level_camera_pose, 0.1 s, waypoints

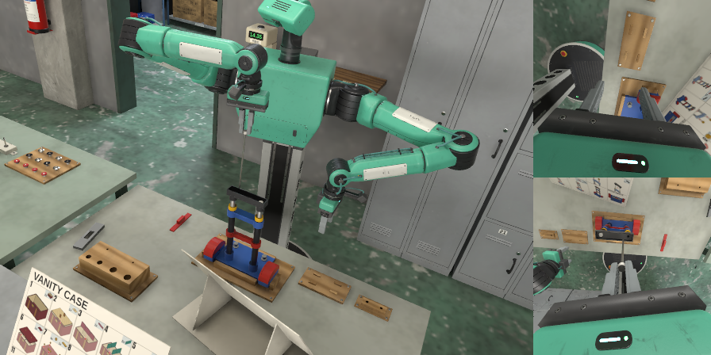R -2 578 1121, 0 100 0, -98 0 22, 12. L 292 901 1112, -1 100 1, -46 0 -89, 60. Base. Camera 1141, 6 55 83, 99 -10 0
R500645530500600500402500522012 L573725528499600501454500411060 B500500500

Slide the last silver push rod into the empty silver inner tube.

R496649532500600500402500522000 L573725528500600500453500412060
